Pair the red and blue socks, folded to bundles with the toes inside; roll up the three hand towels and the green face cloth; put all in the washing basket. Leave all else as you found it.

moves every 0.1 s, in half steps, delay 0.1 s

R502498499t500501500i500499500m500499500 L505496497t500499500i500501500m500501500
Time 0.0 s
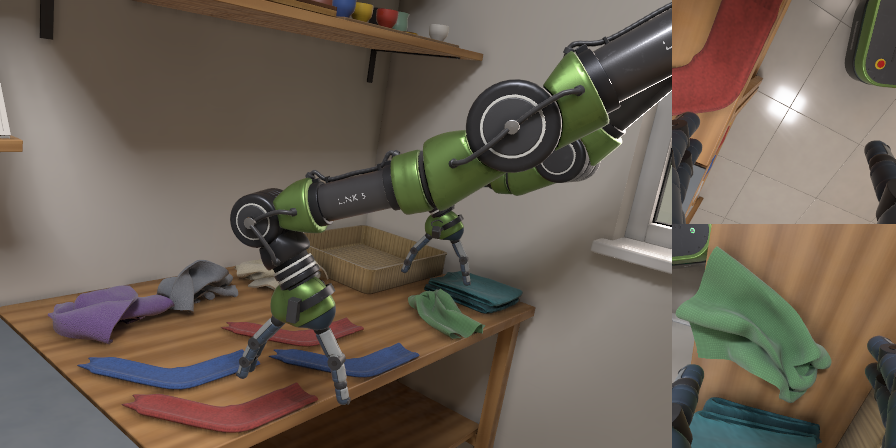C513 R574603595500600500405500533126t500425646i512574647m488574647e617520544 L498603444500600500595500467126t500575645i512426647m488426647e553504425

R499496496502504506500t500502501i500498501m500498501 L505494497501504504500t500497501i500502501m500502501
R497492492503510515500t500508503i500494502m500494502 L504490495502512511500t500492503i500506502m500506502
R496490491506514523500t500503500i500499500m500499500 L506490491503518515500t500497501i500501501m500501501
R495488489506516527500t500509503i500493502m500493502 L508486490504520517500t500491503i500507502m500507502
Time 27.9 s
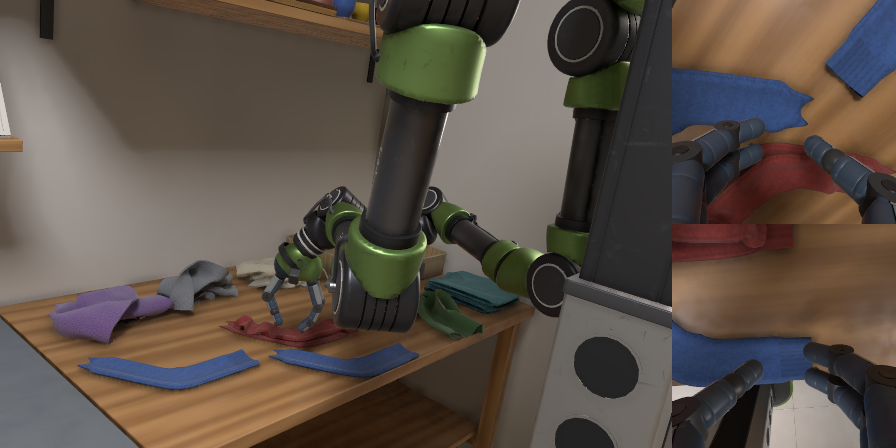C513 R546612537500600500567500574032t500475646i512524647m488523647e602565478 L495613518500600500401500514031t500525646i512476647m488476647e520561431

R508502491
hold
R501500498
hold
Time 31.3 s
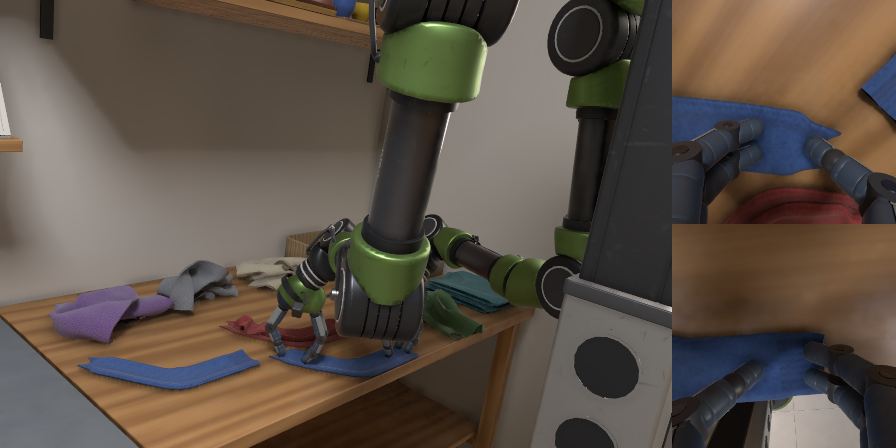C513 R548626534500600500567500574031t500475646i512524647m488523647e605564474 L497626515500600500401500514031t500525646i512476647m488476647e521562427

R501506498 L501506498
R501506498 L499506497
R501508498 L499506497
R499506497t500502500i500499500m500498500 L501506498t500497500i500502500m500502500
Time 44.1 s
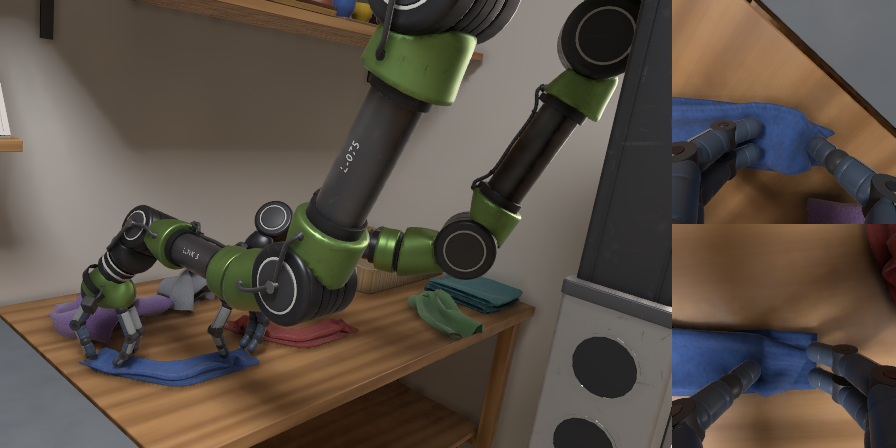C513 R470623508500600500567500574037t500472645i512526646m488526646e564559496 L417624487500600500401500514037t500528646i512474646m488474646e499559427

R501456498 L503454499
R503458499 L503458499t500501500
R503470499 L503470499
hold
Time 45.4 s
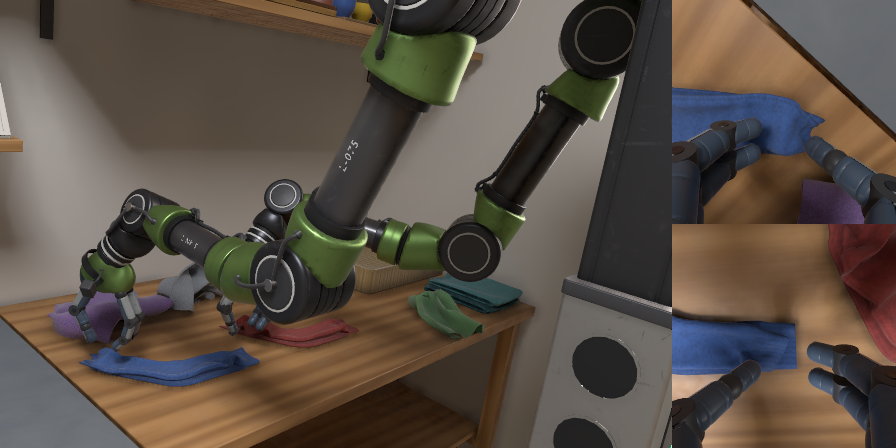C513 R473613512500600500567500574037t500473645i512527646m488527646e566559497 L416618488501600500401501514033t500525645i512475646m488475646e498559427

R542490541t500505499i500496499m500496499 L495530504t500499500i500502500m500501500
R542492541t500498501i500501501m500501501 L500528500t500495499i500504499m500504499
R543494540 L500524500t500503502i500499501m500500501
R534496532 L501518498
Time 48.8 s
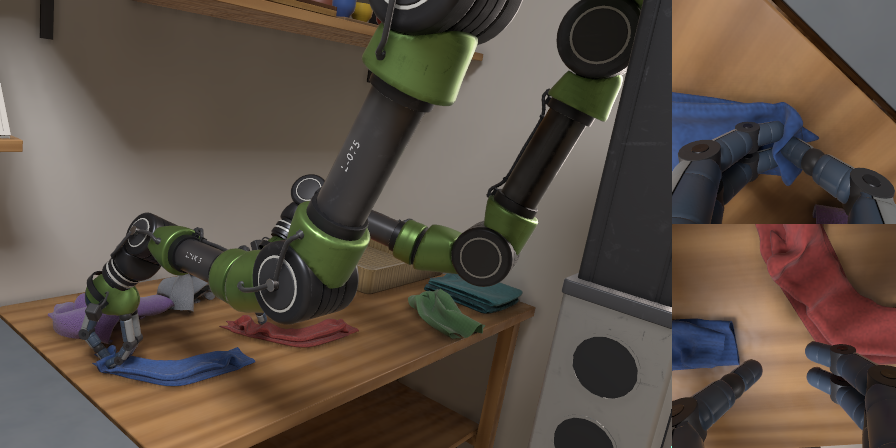C513 R484612523500600500567500574034t500474645i512525647m488525647e573561498 L418627488500600500401500514000t500506641i512492644m488493644e499559427

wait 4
L504506498
L507502497
L509490496
L517478496500498500500
L520466499499496502500m500514494
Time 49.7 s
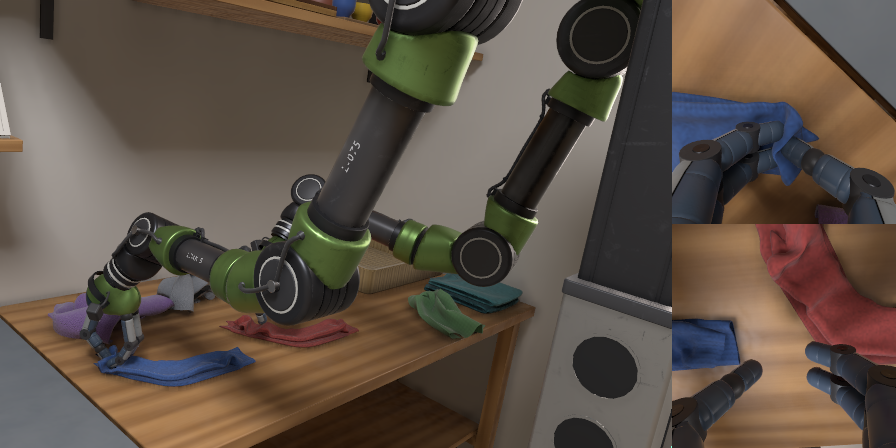C513 R484612523500600500567500574034t500474645i512525647m488525647e573561498 L419627488500600500401500514000t500506641i512492644m488493644e499559427

L525460497499492502500
L533460497500486500500
L540464497500478500500t500484491
L547466497498474499500
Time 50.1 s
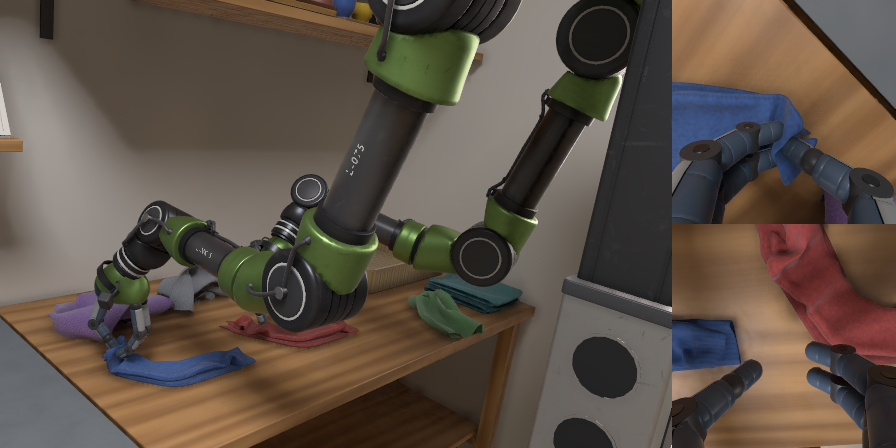C513 R484612522500600500567500574034t500474645i512525647m488525647e573561498 L423621488500600500400500509000t500506641i512492644m488493644e502560425

L546470499498474499500
L533478497500482500500
hold
hold
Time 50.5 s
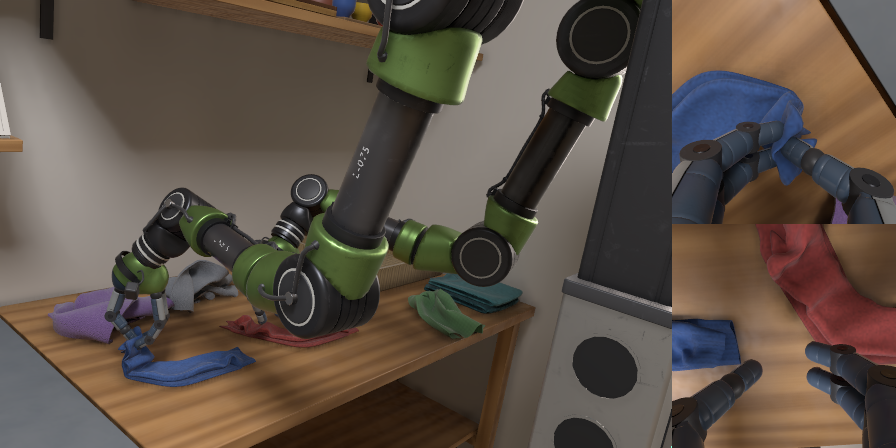C513 R484612523500600500567500574034t500474645i512525647m488525647e573561498 L430616487500600500400500495000t500506641i512493644m488493644e506561424

hold
L502500501498500499500
hold
L503498499
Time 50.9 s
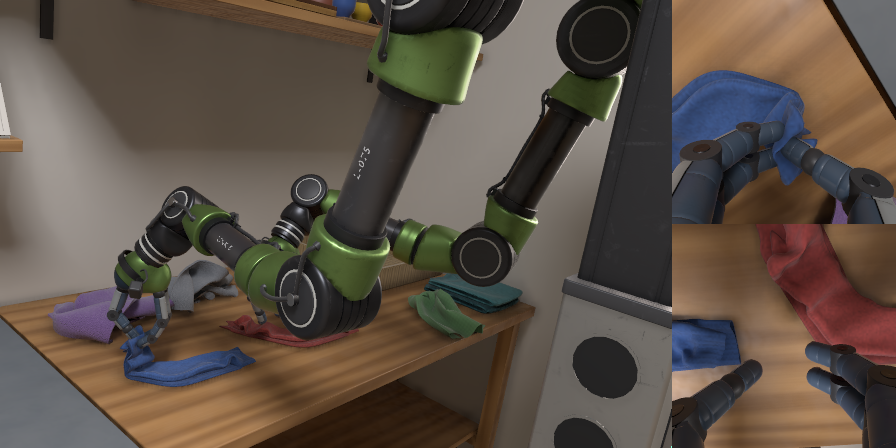C513 R484612523500600500567500574034t500474645i512525647m488525647e573561498 L431615487500600500400500494000t500506641i512493644m488493644e506561424

hold
L501498498
hold
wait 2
L519502503502490501500
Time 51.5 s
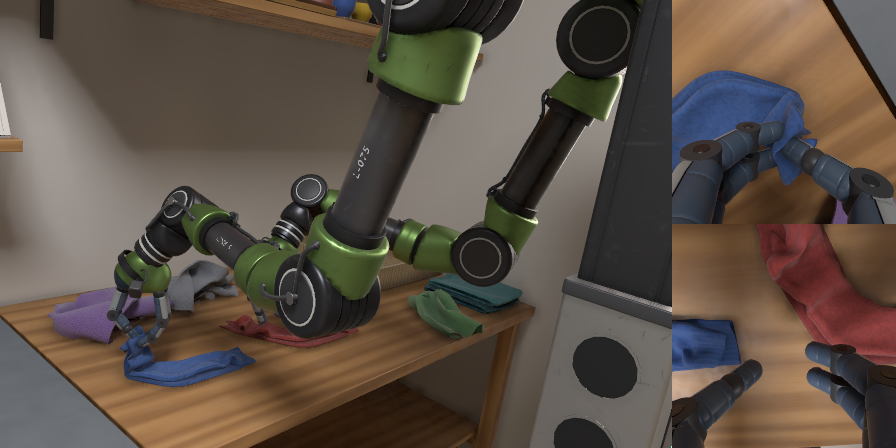C513 R484612523500600500567500574034t500474645i512525647m488525647e573561498 L431615487500600499400500494000t500506641i512493644m488493644e506561424

L539506506502482501500
L553512510503476499500
L556514509501474498500
L553518510500476500500
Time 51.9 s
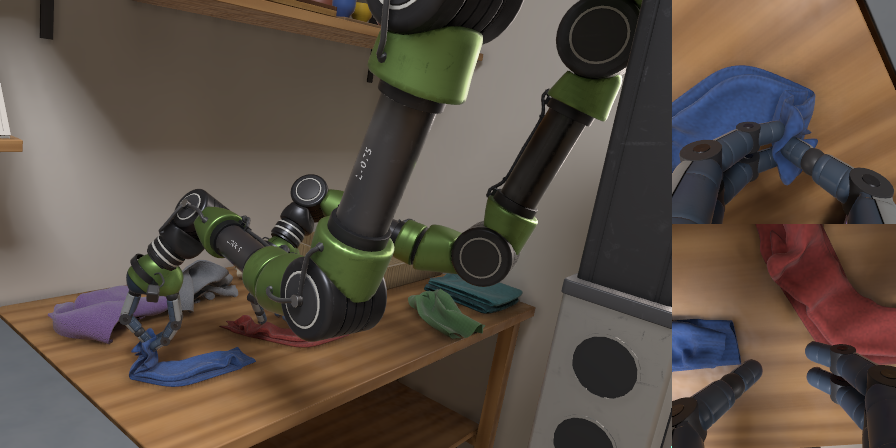C513 R484612523500600500567500574034t500474645i512525647m488525647e573561498 L437617489500600500401500484000t500506641i512493644m488493644e508562424

L547522511500478500500
L545526512500482500500
L542528513500484500500
L529520507
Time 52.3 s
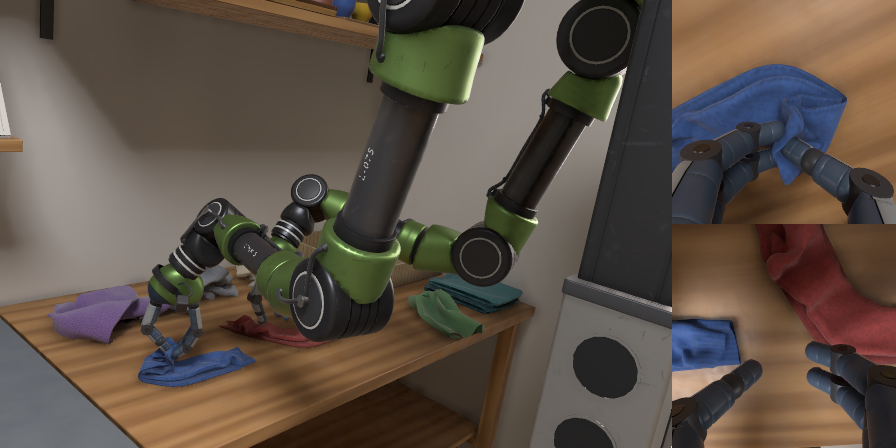C513 R484612523500600500567500574034t500474645i512525647m488525647e573561498 L445621491500600500404500471000t500506641i512493644m488493644e510562424

L515510502500494500500
hold
hold
hold
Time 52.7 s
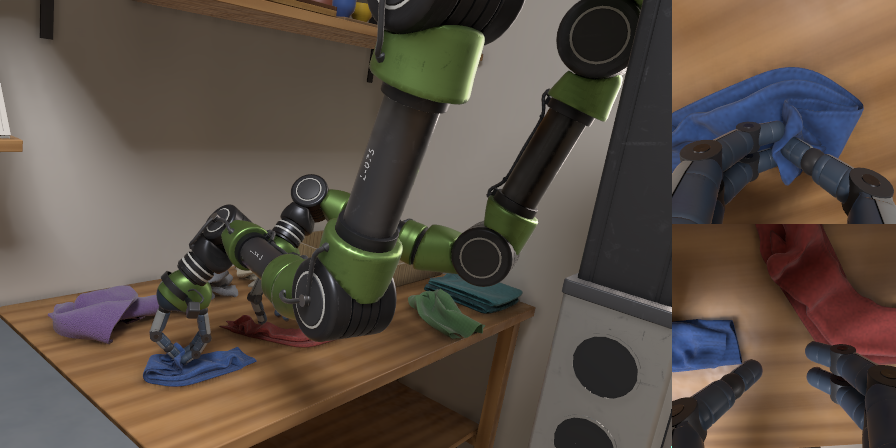C513 R484612523500600500567500574034t500474645i512525647m488525647e573561498 L447623491500600500405500468000t500506641i512493644m488493644e511562424

L503498499t500486493i500512494m500512494
L504498500t500487494i500511495m500511495
L506498502t500492497i500507497m500507497
Lt500502501i500499500m500499500
L504496500t500509504i500494502m500494502
L504496500t500512504i500491502m500491502
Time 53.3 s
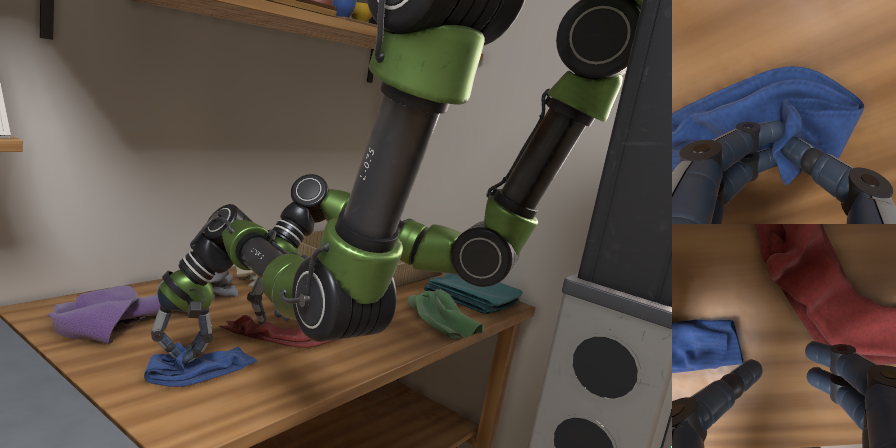C513 R484612523500600500567500574034t500474645i512525647m488525647e573561498 L448623492500600500405500468000t500506642i512492645m488492645e511562424

Lt500512504i500491502m500491502
L504498500t500507501i500494501
L504498500i500496500m500496500
L506498502t500502500i500497500m500497500
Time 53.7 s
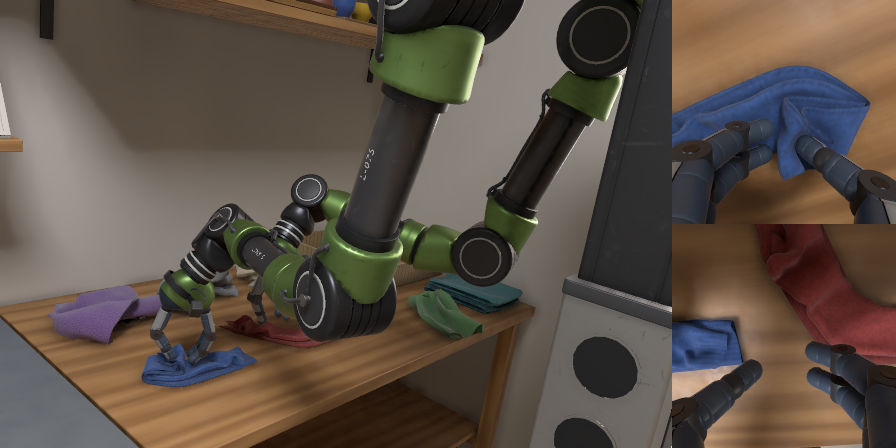C513 R484612523500600500567500574034t500474645i512525647m488525647e573561498 L449622492500600500405500468019t500519646i512483647m488483647e511562424

Lt500503500i500497500m500497500
L504494500t500503500i500497500m500496500
L503482499t500503500i500497500
L503466499t500503500i500497500m500497500
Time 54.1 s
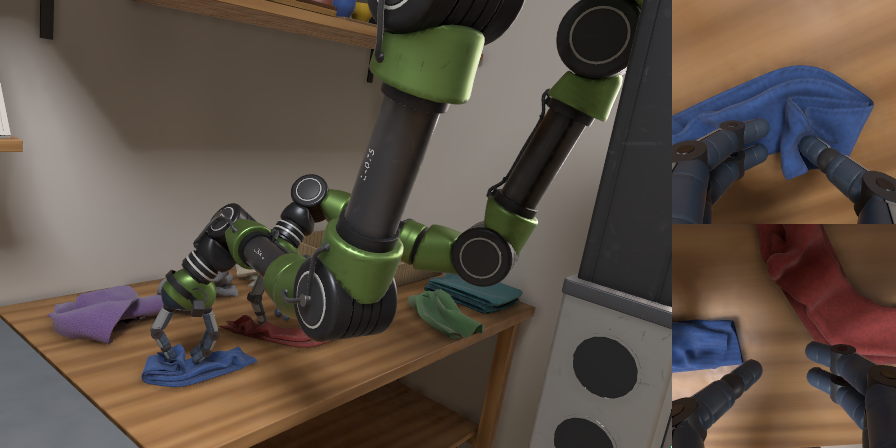C513 R484612523500600500567500574034t500474645i512525647m488525647e573561498 L449622492500600500405500468025t500522646i512480647m488480647e511562424

L501456498
L496454495500502500500
L474456481500510500500i500499500
L451460466500520500500
